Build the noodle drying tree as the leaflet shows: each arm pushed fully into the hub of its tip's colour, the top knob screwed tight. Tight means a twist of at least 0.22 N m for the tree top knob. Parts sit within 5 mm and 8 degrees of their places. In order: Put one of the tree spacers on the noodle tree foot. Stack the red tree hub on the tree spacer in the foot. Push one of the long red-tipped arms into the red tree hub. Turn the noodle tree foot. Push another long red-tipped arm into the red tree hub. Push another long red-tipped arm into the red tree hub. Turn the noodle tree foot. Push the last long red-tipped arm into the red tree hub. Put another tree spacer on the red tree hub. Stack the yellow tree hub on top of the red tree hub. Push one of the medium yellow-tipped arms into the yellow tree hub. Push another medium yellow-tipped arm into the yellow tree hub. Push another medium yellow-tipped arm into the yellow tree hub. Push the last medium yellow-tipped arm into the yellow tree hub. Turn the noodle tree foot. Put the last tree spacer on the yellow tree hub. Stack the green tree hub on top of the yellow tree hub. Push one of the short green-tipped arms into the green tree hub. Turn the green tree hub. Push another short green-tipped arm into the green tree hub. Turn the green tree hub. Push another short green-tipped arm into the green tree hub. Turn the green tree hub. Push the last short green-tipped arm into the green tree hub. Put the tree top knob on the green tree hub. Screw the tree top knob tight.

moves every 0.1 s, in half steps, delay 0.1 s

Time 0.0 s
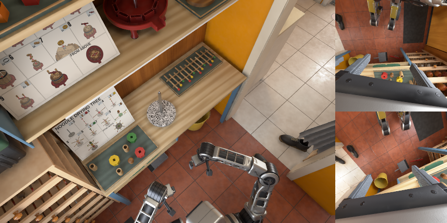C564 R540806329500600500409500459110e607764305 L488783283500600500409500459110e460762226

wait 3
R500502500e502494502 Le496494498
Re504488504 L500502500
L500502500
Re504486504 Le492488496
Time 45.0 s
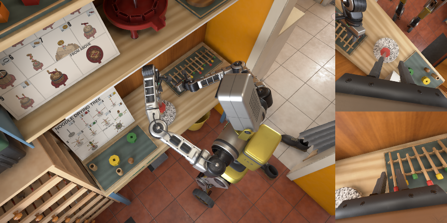C564 R509845481450564558576500565026e604792467 L485787422516599495466501406041e487751354

L497500528511556520500
L497500528507550514500
L499500522504536508500
L501500516502522504500
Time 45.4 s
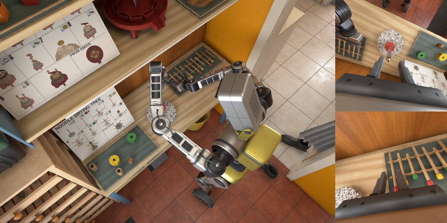C564 R509845481450564558576500565026e604792467 L485787427501600499432500427041e489749358

L500500508502512502500
L500500504
L500500502500502500500
hold
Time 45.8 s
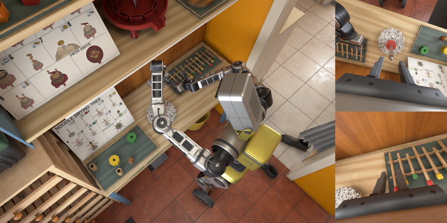C564 R509845481450564558576500565026e604792467 L485787429500600500426500432041e491748359

hold
hold
hold
R494510506 L500510500
R487522517 L500524500
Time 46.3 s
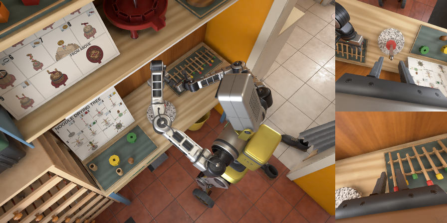C564 R509845482450564558576500565026e604792467 L485787429500600500426500433041e491748359

R477540527 L498544500
R472550535 L498556498
R472550537 L498556498
R474544533 L500548500
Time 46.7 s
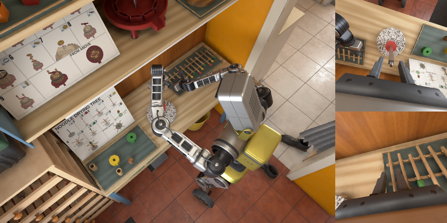C564 R503856489450565558576500565026e598796464 L484798429500600499426499433041e489754358

R481532523 L500534500
R489520513 L500520500
R494510506 L500508500
hold
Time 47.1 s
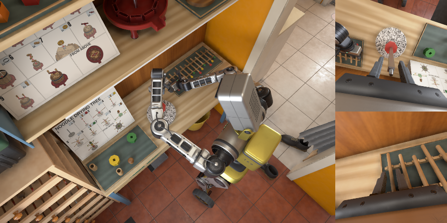C564 R500861493450564558576500565026e594798462 L484804429500600499426499433041e488757358

L500500500
R500500498500500500474 L500500500500500500460
L500500500500500500460
L500500500500500500460
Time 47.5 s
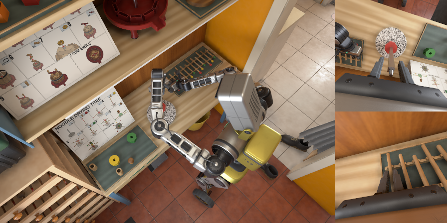C564 R500861492450564558576500565009e594798461 L485804429500600500426500433013e488757358

hold
hold
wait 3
R500490500
R502478496500498500500
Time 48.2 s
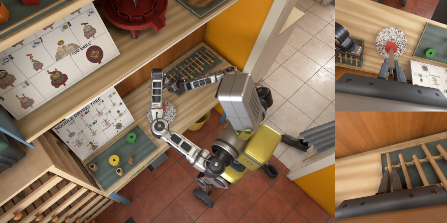C564 R500861492450564558576500565009e594798461 L485804429500600500426500433014e488757358

R505466482500492500500
R512460461502486500500
R519464435500476500500
R526472411500468500500
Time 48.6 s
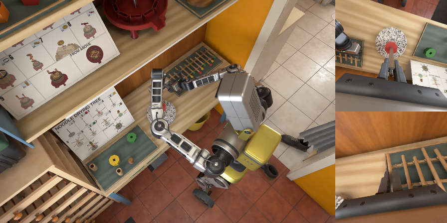C564 R502853486445564554570500571009e598795464 L485804429500600500426500433014e488757358

R531478394500462500500
R533482386500460500500
R535484382500458500500
R534484380500456500500
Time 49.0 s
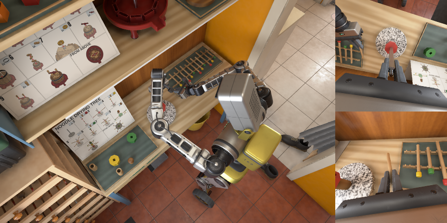C564 R509848463432564537547500588009e609792468 L485804429500600500426500433014e488757358

R534484380498456498500
R533484384500458498500
R521486399500464500500
R506488418498472500500
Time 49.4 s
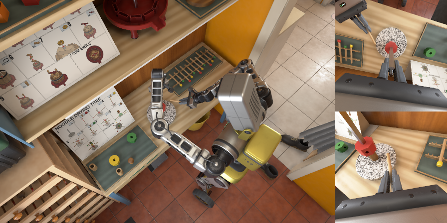C564 R517844436424564512515499599009e616790469 L485804429500600500426500433014e488757358

R488492447498480500500
R473496471500488500500
R473500489
R482500497
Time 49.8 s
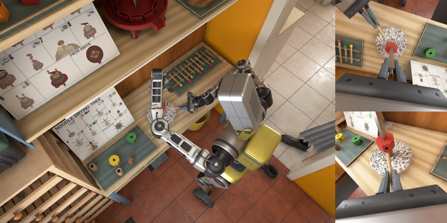C564 R513843428424564504505500600009e612791469 L485804429500600500426500433014e488757358

R490498500
R494500502
hold
hold
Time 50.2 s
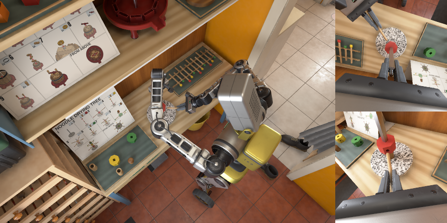C564 R511843428424564504505500600009e609791469 L485804429500600500426500433014e488757358

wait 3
R498500500
R492498500
R488498501
R488498501e488492503
R488500501
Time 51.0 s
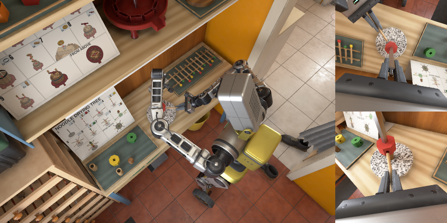C564 R510843428424564504505500600009e608791468 L485804429500600500426500433014e488757358

R488500503
R490500502
R490498500
R488500499
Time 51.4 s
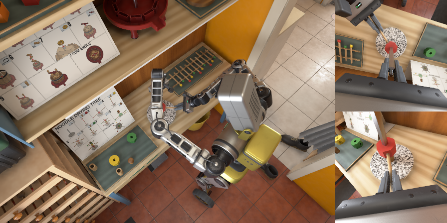C564 R507843428424564504505500600009e605790468 L485804429500600500426500433014e488757358

R488500501
R488500501
R488500501
R488500501
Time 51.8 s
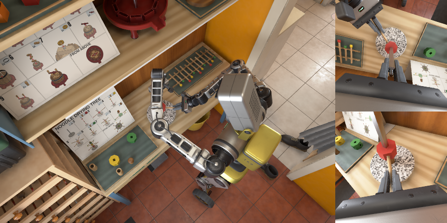C564 R505843428424564504505500600009e603790468 L485804429500600500426500433014e488757358

R492498500
hold
hold
R500500500500500500500
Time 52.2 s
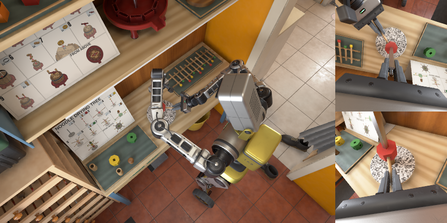C564 R504843428424565504505500600009e602790468 L485804429500600500426500433014e488757358

hold
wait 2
R498500500500500500517
hold
hold
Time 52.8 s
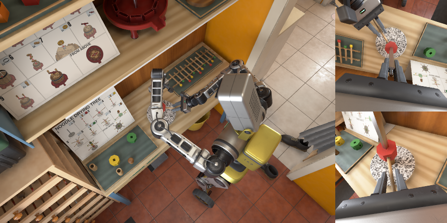C564 R504843428424565504505500600026e602790468 L485804429500600500426500433014e488757358

hold
hold
R502492500
R504478500500500502500
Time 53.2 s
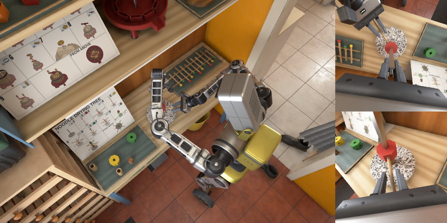C564 R504843428424565504505500600026e602790468 L485804429500600500426500433014e488757358

R512464509500504502500
R523456527500508500500
R533458555500516500500
R536468582500526500500 L500498498
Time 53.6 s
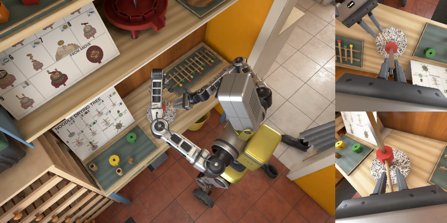C564 R507834433424564507510500600026e605786470 L485804429500600500426500433014e488757358

R537484604500536500500 L500494498
R538498620500540500500 L500488498
R540510626500542500500 L504482498
R542518626502542500500 L508474496
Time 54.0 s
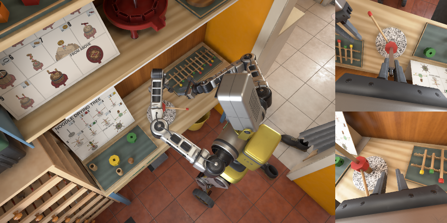C564 R515832457428564527536501593026e617782472 L485804429500600500426500433014e488757358

R542528624502542500500 L516472495500496500500
R544532622500540500500 L522472495500492500500
R541538610500538500500 L522474497502480500500
R537538596502534500500 L514464497502466500500
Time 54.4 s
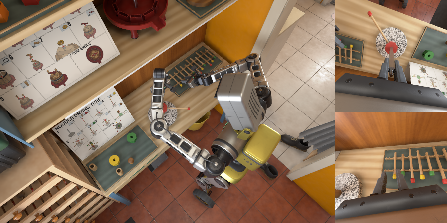C564 R524838484440565548563500578026e624782472 L488802428500600499430499429014e488756357

R527532571502524500500 L506466498502456500500
R516520543500516500500 L502476498502450502500
R509512522500508500500 L502484500500446502500
R506504510500504500500 L502482500500446500500
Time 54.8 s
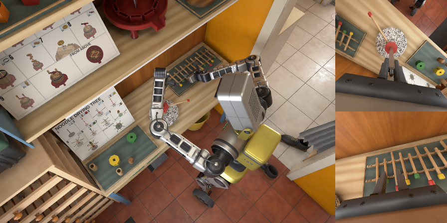C564 R529845498449565557575500566026e625784471 L488800428500600500459500409014e487755356

R504500504 L504482498500446500500
L504482498502446500500
L502482498502446500500
L502482498500448500500
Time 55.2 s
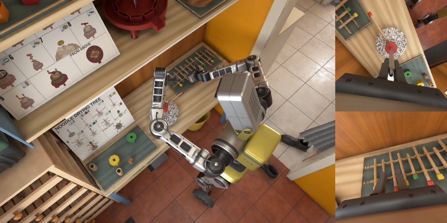C564 R529845499450565558576500566026e624784471 L489800428500600500501500400014e487755357

L502482498500448502500
L502482498500446502500
L502482500500446500500
L504482500502450500500
